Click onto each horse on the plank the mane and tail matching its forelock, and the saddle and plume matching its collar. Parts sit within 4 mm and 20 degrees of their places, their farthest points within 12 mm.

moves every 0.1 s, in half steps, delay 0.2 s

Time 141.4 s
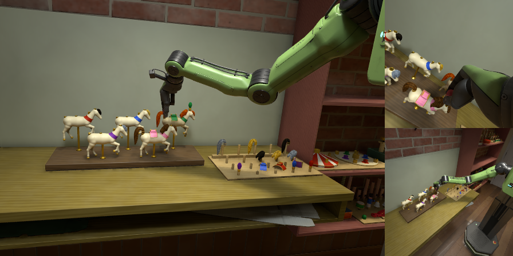C514 R477553507500600506475494597000t515537624i516558625m507545563r490542556e557518465

hold
hold
hold
hold
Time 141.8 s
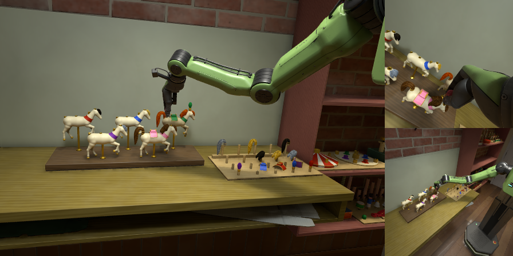C514 R478552507500600506475494597000t515537624i516558625m507545563r490543556e557518465

hold
hold
R514502506503504500500
R530504513507508502500
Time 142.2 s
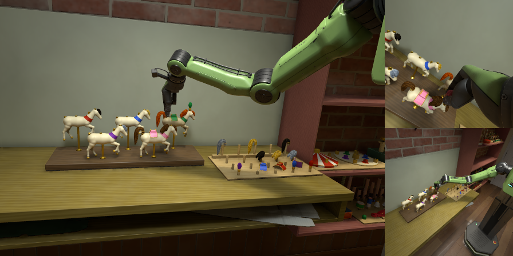C514 R478552507500600506475494597000t515537624i516558625m507545563r490543556e557518465

R528514514
R514522509
R504526501500500500500
R501522499
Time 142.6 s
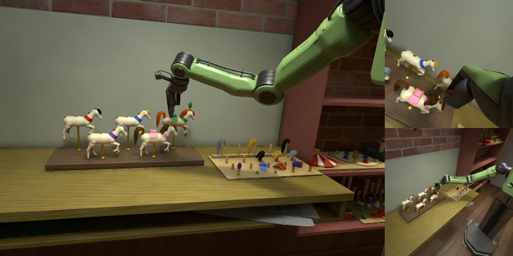C514 R482553509499600509478491597000t515537624i516558625m507545563r490543556e561519467

R500518500500498500500
R500514500
R500514500
R500514500500500503500
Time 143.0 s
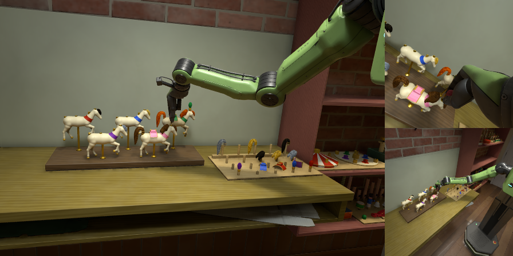C514 R483558510499600509478491597000t515536625i516558625m507545563r490543556e562520467

R499512499
R499510499500498500500
R500506500
hold
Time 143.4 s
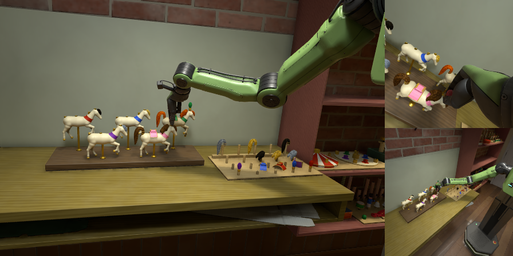C514 R483561510498600509477491597000t515536625i516558625m507545563r490543556e563521466

hold
Rt500506498i501494498
Rt500499500i500499500
Rt500498500i500501500
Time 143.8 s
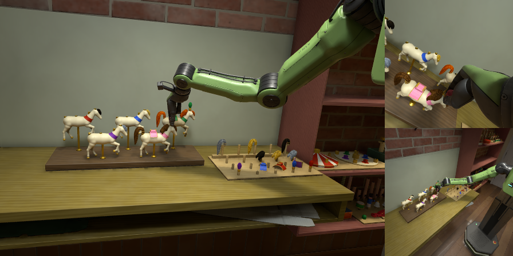C514 R483562510498600509476491597000t515536625i516558625m507545563r490543556e563521466

Rt501497500i500503500
Rt500497500i499504500
Rt500494500i499506500m500500502r500499502
Ri500504500m500501504r500498506
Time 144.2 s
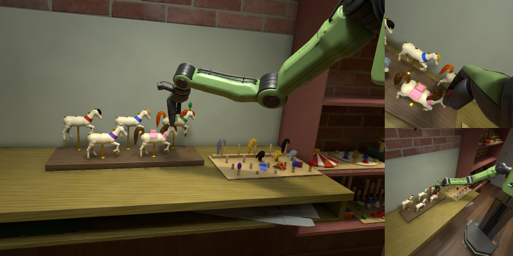C514 R483562510498600509476491597004t515534625i516560625m507545563r490543556e563521466

Rt500497500i500502500m500499507r500497507
Rm500499504r500498506
Rm500498505r500499504
R500480500m500499504r500500503
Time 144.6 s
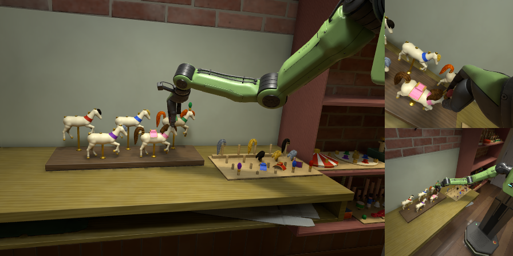C514 R483562510498600509476491597011t515529625i515565626m507544568r490541562e563521466

R500446500504502499500
R500438500504502499500m500500502
R500462500m500501502
R500490500
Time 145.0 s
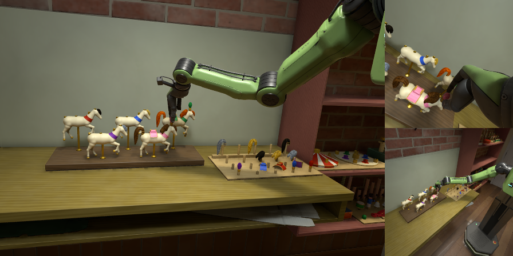C514 R483555510499599511477489597010t515529625i515565626m507543573r490540566e563520467

hold
hold
hold
Rt500505500i500495500
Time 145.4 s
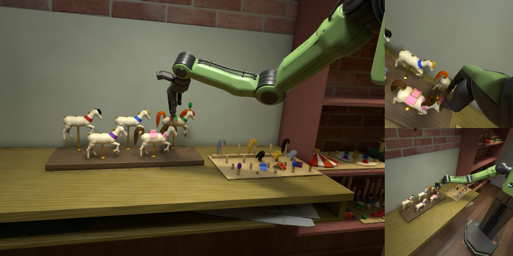C514 R483553510499599511477489597011t515529625i515565626m507544574r490540566e562519468

Rt500506500
Rt500506500i500494500
Rt500505500i501494500
Rt500505500i501494500
Rt500505500i501494500
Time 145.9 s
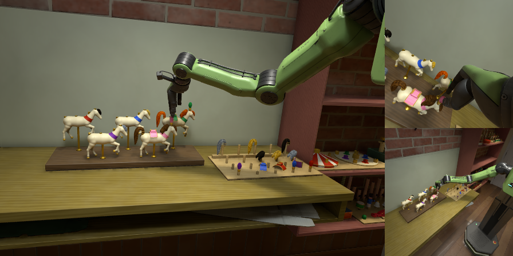C514 R483553510499599511477489597003t515534625i515560626m507544574r490540566e562519468

Rt500505500i501494500
Ri500497499
R500502500t500507498i501493498m500500499
R501508499i501494498m500500497r500500497
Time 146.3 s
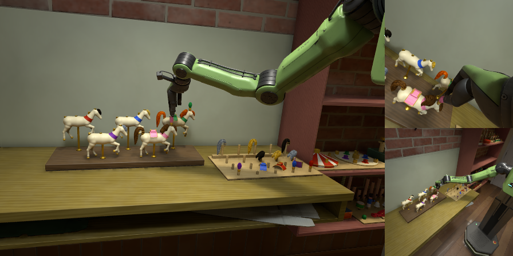C514 R483553510499599511477489597000t515539625i517554626m507544574r490540566e562519468

R503514500t500506498i500497499
R503520503t501507498i501495498m500500497
R503526506t501510497i502490496m500500498r500501498
R503534509499500499500t501509498m500500498
